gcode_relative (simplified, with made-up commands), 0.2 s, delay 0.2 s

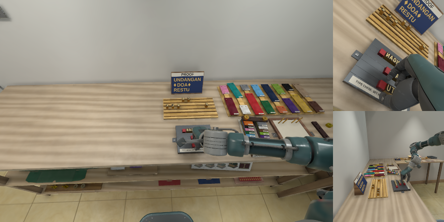R 409 -152 49, -7 0 -100, 100 -1 -7, 15, tips 14 27 124, 15 71 126, 7 43 74, -10 40 66, -22 39 60. Base. Camera 128 -8 651, 62 -3 -78, -5 -100 0

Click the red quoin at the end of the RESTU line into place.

G91 G1 X0.0 Y0.6 Z-5.4 A0.0 B-0.6 C0.0 S12.8
